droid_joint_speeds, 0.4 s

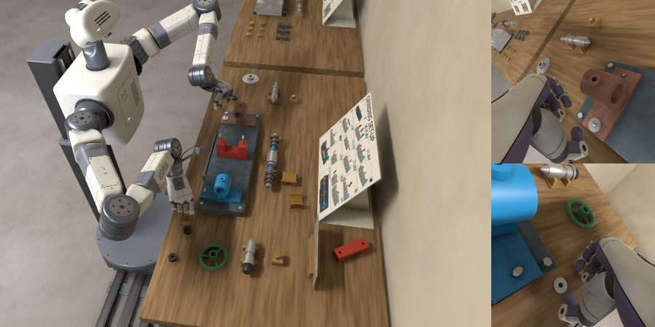R joints 80 56 -102 141 -130 113 -36, 376 -266 32, 0 0 -100, 50 -87 0, 18, tips 17 23 106, 17 69 107, 6 43 74, -10 40 67, -21 39 60. L joints 112 38 -115 131 77 -103 150, 424 202 116, 0 0 -100, -50 -87 0, 19, tips 17 -23 107, 17 -71 108, 6 -43 75, -10 -40 66, -21 -39 59. Torso joints 639. Base. Camera 689 -1043 1145, -9 67 -74, 99 14 0

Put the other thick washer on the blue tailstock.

[-0.01, -0.03, -0.14, -0.05, -0.09, -0.08, 0.06, 0.81, 0.000, 0.000, 0.000, 0.000, 0.000, 0.000, 0.000, 0.000, 0.000, 0.000, 0.000, 0.000, 0.000, 0.000, 0.000, 0.00, 0.00, 0.00, 0.00, -0.01, 0.00, 0.00, 0.80, 0.000, 0.000, 0.000, 0.000, 0.000, 0.000, 0.000, 0.000, 0.000, 0.000, 0.000, 0.000, 0.000, 0.000, 0.000, 0.002, 0.000, 0.000, 0.000]
